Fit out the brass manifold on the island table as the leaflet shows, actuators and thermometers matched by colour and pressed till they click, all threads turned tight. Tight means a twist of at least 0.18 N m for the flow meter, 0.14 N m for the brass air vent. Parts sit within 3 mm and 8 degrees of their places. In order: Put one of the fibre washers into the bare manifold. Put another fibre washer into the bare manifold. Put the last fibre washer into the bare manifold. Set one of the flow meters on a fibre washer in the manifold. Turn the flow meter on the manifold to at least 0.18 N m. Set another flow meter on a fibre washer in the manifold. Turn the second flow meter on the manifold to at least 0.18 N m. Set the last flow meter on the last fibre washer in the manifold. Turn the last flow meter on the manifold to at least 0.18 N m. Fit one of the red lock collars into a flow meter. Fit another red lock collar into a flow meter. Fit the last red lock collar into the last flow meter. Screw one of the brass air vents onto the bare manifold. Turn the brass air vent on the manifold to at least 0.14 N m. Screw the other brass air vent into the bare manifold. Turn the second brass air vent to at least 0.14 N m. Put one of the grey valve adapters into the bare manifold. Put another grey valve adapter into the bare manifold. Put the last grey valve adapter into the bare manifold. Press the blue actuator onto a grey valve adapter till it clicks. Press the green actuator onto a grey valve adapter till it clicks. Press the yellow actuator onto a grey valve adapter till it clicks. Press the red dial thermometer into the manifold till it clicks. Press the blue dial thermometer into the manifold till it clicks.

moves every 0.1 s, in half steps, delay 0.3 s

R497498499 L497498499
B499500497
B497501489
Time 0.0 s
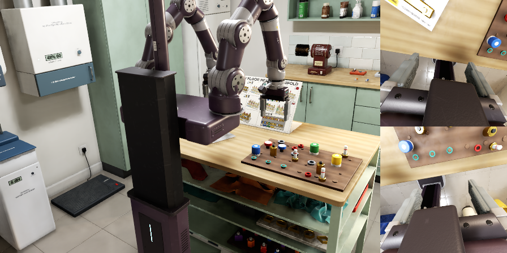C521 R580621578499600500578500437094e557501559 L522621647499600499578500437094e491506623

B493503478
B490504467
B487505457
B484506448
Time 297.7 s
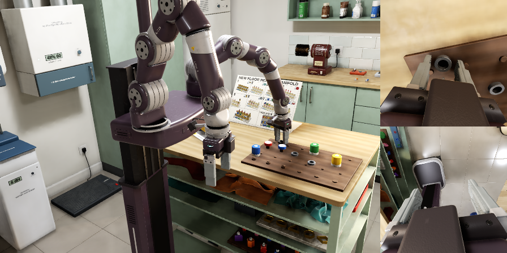C521 R512621465499600500451500413094e491500483 L607682644506600503548500412048e571565626

L497498499500500500460
L497498499500500500460
L497498499499500498490
L497496499499500498490
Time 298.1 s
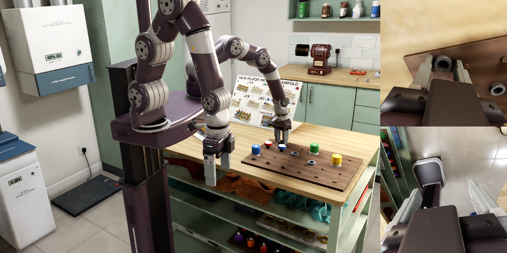C521 R512621465499600500451500413094e491500483 L607682644506600503548500412033e571565626

L497498499500500500490
hold
hold
hold
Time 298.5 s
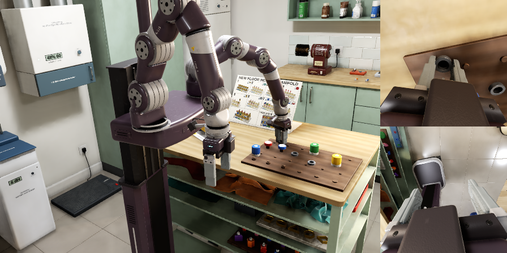C521 R512621465499600500451500413094e491500483 L607682644506600503548500412032e571565626

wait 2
L496476500
L492450503502496499500
L475428513500492500500
L454418524500488500500
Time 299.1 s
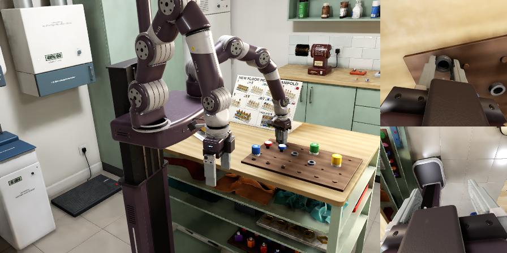C521 R512621465499600500451500413094e491500483 L607682644506600503548500412032e571564626

L435420536498484501500
L420430542499482503500
L414442547499480503500
L411448550501478502500
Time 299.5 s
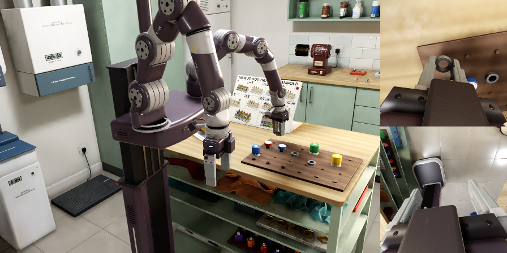C521 R512621465499600500451500413094e491500483 L598664649507600504555500417032e564547628

L411452550501476502500
L408452550499476503500
L407452551499476503500
L408454553501476502500
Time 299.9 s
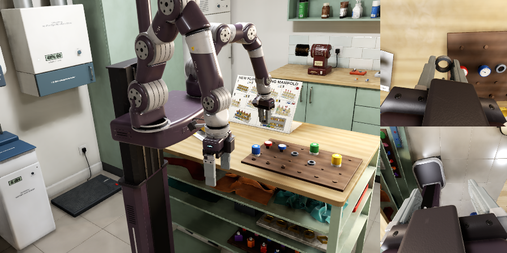C521 R512621465499600500451500413094e491500483 L580653660506600505568500427032e552535634

L409458554501474502500
L408462557499474503500
L408468560499474503500
L407474562501472502500
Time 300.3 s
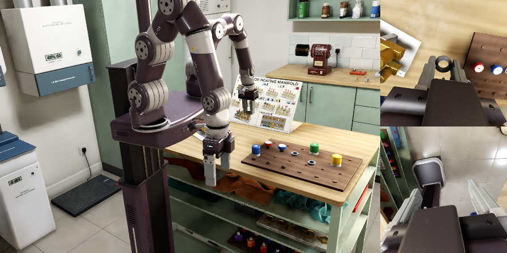C521 R512621465499600500451500413094e491500483 L564645669505600506578499438032e538526639

L408480564501472502500
L409484566501474502500
L408490569501474502500
L411496572501472502500
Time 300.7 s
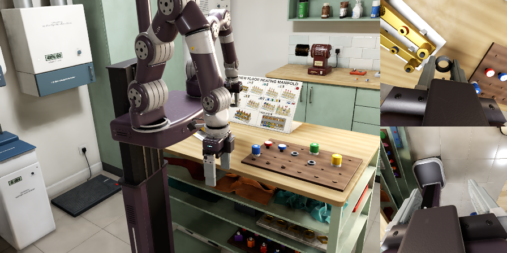C521 R512621465499600500451500413094e491500483 L545639682504600506589499455032e526523644

L413504573501474502500
L417508575501474502500
L417512575501474502500
L417516575503476501500
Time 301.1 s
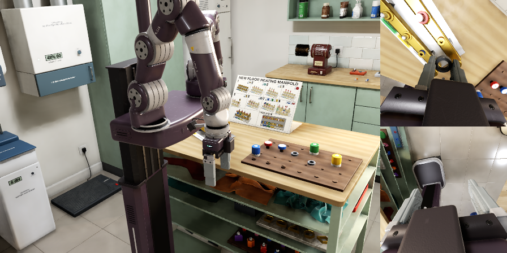C521 R512621465500600501451500413094e491500483 L526637697503600506596499473032e516527652

L418518577503478501500
L420520576501478502500
L422526575502478503500
L424534571504480502500
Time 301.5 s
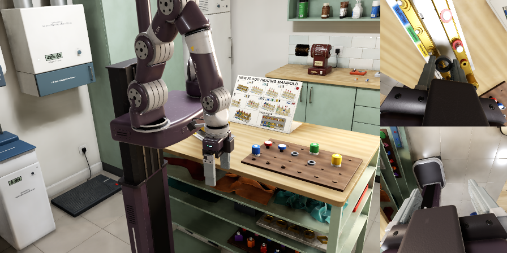C521 R512621465500600501451500413094e491500483 L507641716502600506600499493032e506537661

L431550564503482501500
L444562554503484501500
L463564532503490501500
L482554513503494501500
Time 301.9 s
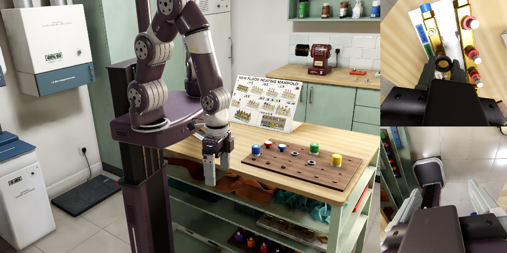C521 R512621465500600500451500413094e491500483 L492649731500600505600500508032e498556669

L497530502
hold
hold
hold
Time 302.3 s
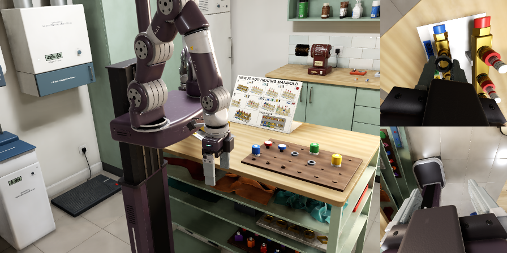C521 R511621465500600500451500413094e491500483 L487660736500600506599500513032e495572671

L499498498
hold
L501500497
L502502499e501496502
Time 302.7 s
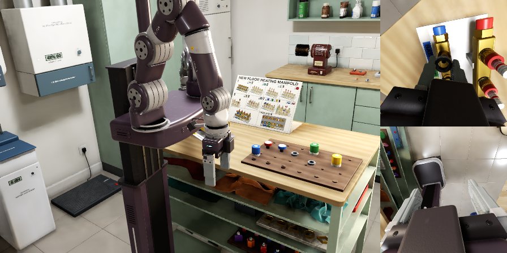C521 R512621465500600500451500413094e491500483 L487660736499600506599500513032e495572671

L502504499
L501506497
L502504499
L501504497
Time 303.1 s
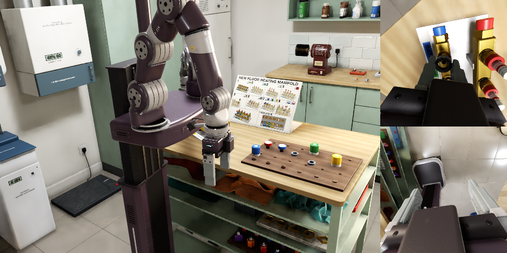C521 R511621465499600500451500413094e490501484 L487661736499600506599500513032e496572671

L501504497
L501504497
L501504497
L499504498
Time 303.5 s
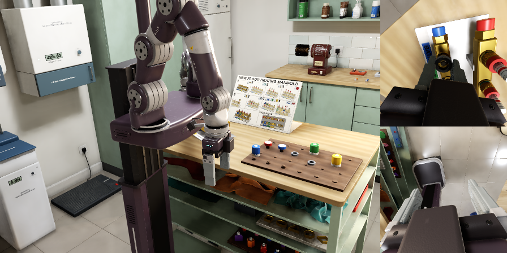C521 R512621465500600500451500413094e490501484 L487662736499600506599500513032e496574671

L499508498
L501508497
L501508497
L501508497
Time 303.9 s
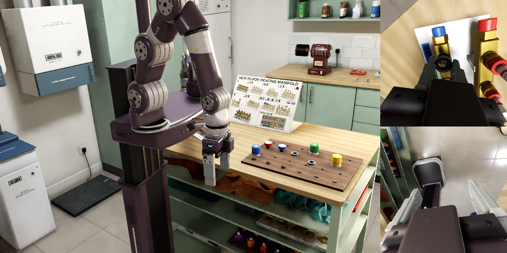C521 R512621465500600500451500413094e490501484 L487664736499600506599500513032e495576671

L501508497
L501510497
L501514497
L500512500
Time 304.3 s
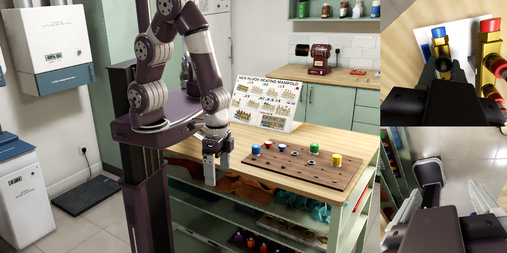C521 R512621465500600500451500413094e490501484 L487666736499600506599500513032e496578671

L500504500
L499502498503500501500
hold
hold
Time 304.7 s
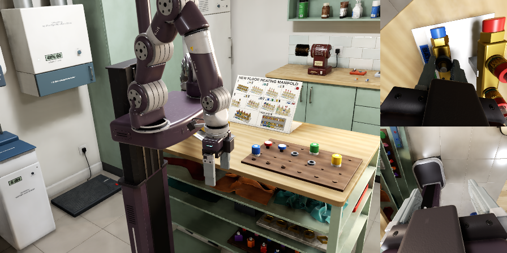C521 R512621465500600500451500413094e490501484 L487668736499600506599500513032e496581671

L499500498498500501514
L499498498
L500494500
L502494499502500499500
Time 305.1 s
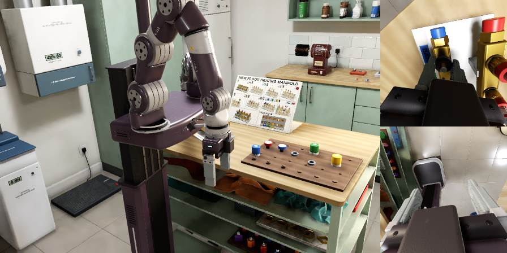C521 R512621465500600500451500413094e490501484 L487668736499600507599500513034e496580671

L501494497
hold
hold
hold
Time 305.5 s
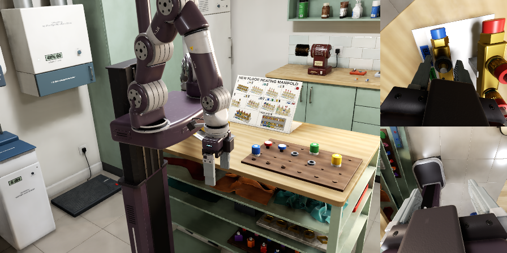C521 R512621465500600500451500413094e490501484 L487668736499600507599500513046e496579671

hold
L501498497
L501498494
hold
hold
